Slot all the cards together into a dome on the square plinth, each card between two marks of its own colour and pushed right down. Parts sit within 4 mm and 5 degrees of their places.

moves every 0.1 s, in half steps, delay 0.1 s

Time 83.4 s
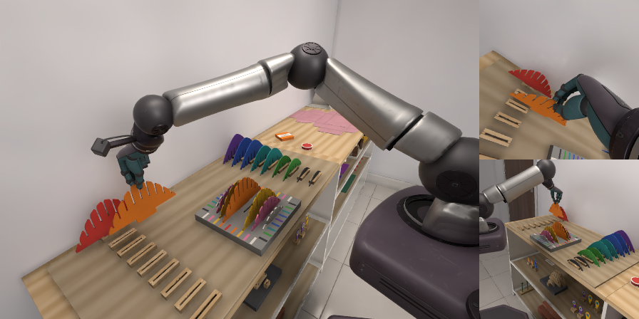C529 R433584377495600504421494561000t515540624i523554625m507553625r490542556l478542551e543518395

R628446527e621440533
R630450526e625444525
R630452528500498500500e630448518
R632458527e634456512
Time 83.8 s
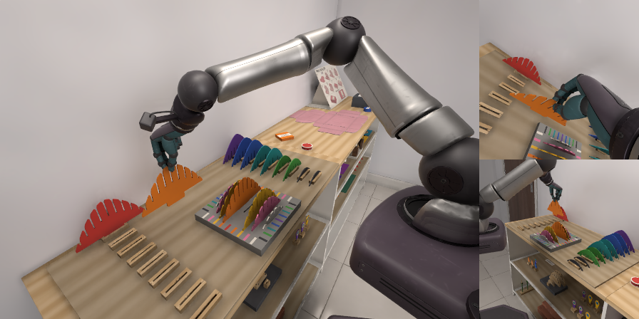C529 R454575382495600504420493560000t515540624i523554625m507553625r490543556l478542550e564507400

R632464527e638464505
R634472527500498500500e641474500
R637482528e645484497
R635498529e644498495
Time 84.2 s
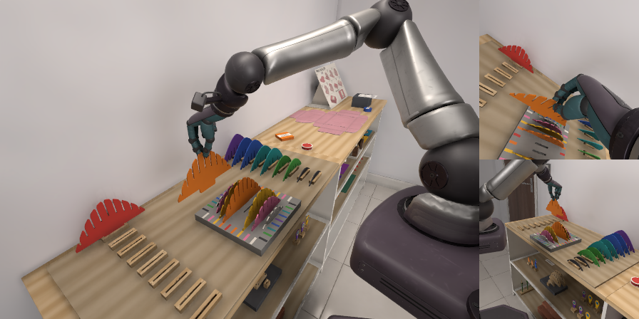C529 R477569386494600504420493559000t515540624i523554625m507553625r490543556l478542550e589502400

R630520528e638512495
R615548524500498500500e616524499
R590576518e582530504
R561592512i499493498m498491496e543530513
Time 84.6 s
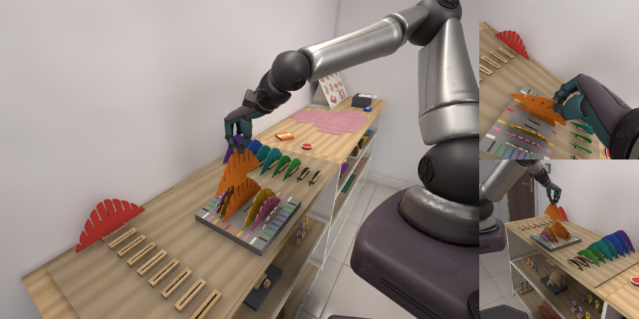C529 R498574391494600504419492559000t515540624i523554625m507553625r490543556l478542550e610505400

R535594505e508528521
R517580501e488526524
R506564498
R501542498
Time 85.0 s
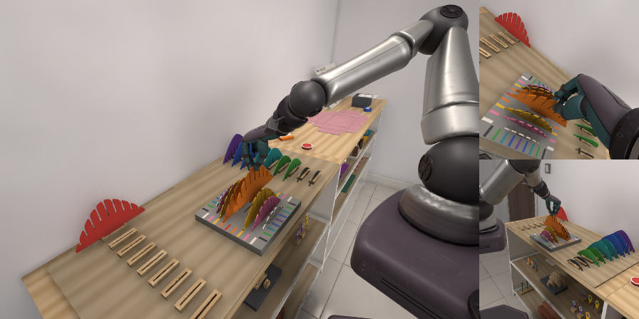C529 R504591393494600504419493558000t515540624i524553625m505553625r490543556l478542550e610510403

hold
R501506498
hold
hold
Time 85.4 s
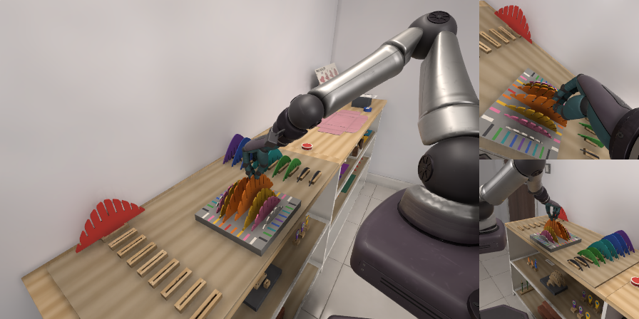C529 R504594392494600504419493558000t515540624i524553625m505553625r490543556l478542550e609511404

hold
R502500499
R502506499501498502500
R502510499501498504500
R502512499501498504500
R502512499501498504500
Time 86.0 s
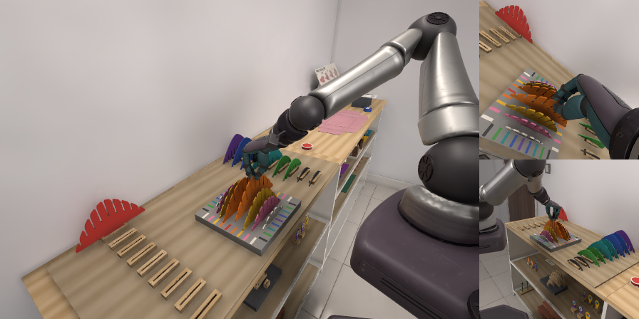C529 R504595393492600504419491558000t515540624i524553625m505553625r490543556l478542550e609512405

R502512499
R501512498501500502500
R501512498
R501512498
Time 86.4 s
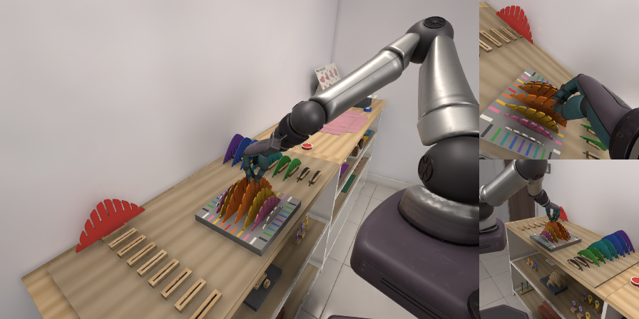C529 R504597393491600505419490557000t515540624i524553625m505553625r490543556l478542550e609514407

R502512499
R502512499
R502514499
R502516499
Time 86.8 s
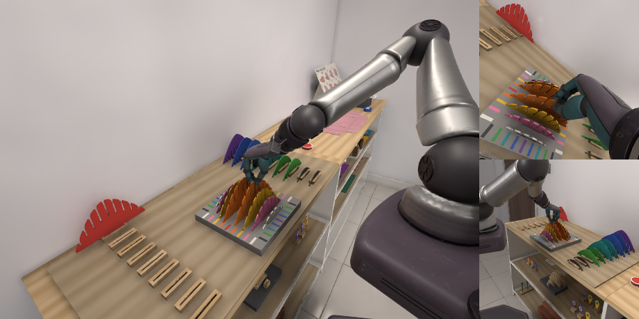C529 R504599393491599505419490557000t515540624i524553625m505553625r490543556l478542550e608515408

R501516498
R501516498
R501516498
hold
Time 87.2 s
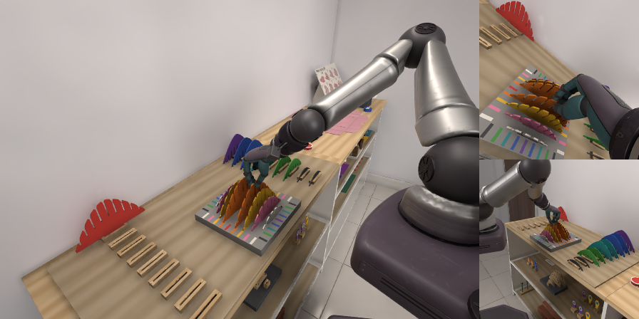C529 R504601393491599505419490557000t515540624i524553625m505553625r490543556l478542550e607517409

hold
R502498499
hold
Rt500515494i498493497m500492496
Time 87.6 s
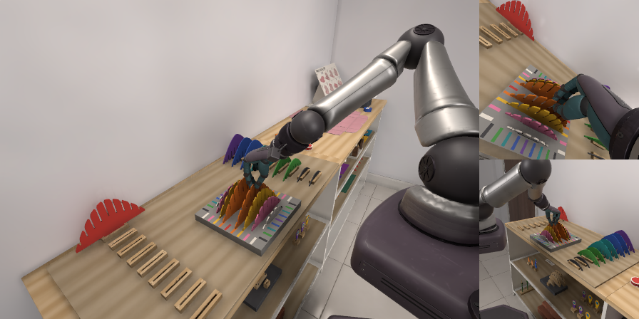C529 R504602393491599505419490557000t514540624i524553625m505553625r490543556l478542550e607517409

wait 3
Rt500510497i499496499m500495498
R502498499t500502500i500499500m500499500
R502494499t500498500i500502500m500502500
R501488498t500496500i500504500m500504500
R499470498t500494499i500507499m500507499r500499501l500499501
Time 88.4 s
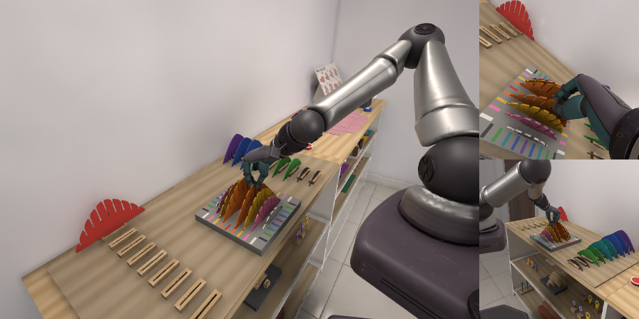C529 R504601393491600505419490557002t515538625i524555626m506554626r490543556l478542550e607516408

R493454496t500494500i500506500m500507500r500499502l500499503
R463448494t500496500m500504500r500498506l500498506
R430452488501500502500r500499504
R398462485502500501500t501500500r500498507l500499503
